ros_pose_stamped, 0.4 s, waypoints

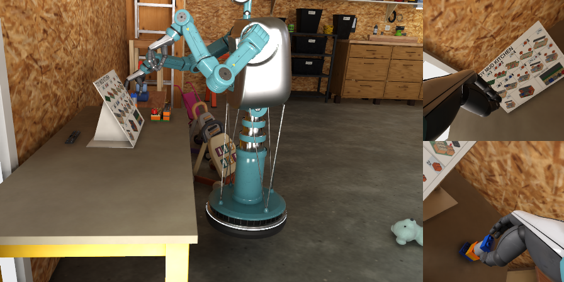R 656 -130 836, 2 -3 -100, 100 -1 2, 47, tips 15 16 124, 22 77 126, 4 78 126. L 499 332 1037, 0 0 -100, -100 -8 0, 0, tips 12 -43 122, 22 -49 125, 4 -51 125. Base. Camera 413 1877 1223, -9 -95 -31, -100 8 5
right_pose: {position: {x: 0.6556, y: -0.1300, z: 0.8358}, orientation: {x: 0.711, y: 0.703, z: -0.004, w: 0.015}}
right_gripper: {position: 0.0468}
right_thumb: {thumb_x: 0.0151, thumb_y: 0.0157, thumb_z: 0.1241}
right_index: {index_x: 0.0215, index_y: 0.0773, index_z: 0.1257}
right_middle: {middle_x: 0.0039, middle_y: 0.0777, middle_z: 0.1256}
left_pose: {position: {x: 0.4987, y: 0.3317, z: 1.0372}, orientation: {x: 0.736, y: -0.677, z: -0.001, w: 0.001}}
left_gripper: {position: 0.0000}
left_thumb: {thumb_x: 0.0123, thumb_y: -0.0425, thumb_z: 0.1217}
left_index: {index_x: 0.0216, index_y: -0.0494, index_z: 0.1254}
left_middle: {middle_x: 0.0042, middle_y: -0.0506, middle_z: 0.1255}
base: {forward: 0.0000, left: 0.0000, turn_left: 0.000}

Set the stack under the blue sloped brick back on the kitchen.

right_pose: {position: {x: 0.6542, y: -0.1293, z: 0.8343}, orientation: {x: 0.699, y: 0.715, z: 0.000, w: 0.000}}
right_thumb: {thumb_x: 0.0153, thumb_y: 0.0156, thumb_z: 0.1241}
right_index: {index_x: 0.0216, index_y: 0.0771, index_z: 0.1257}
right_middle: {middle_x: 0.0039, middle_y: 0.0778, middle_z: 0.1258}
left_pose: {position: {x: 0.4990, y: 0.3318, z: 1.0369}, orientation: {x: 0.736, y: -0.677, z: -0.001, w: 0.001}}
left_thumb: {thumb_x: 0.0121, thumb_y: -0.0419, thumb_z: 0.1208}
left_index: {index_x: 0.0207, index_y: -0.0478, index_z: 0.1243}
left_middle: {middle_x: 0.0044, middle_y: -0.0493, middle_z: 0.1246}
base: {forward: 0.0001, left: -0.0001, turn_left: 0.000}
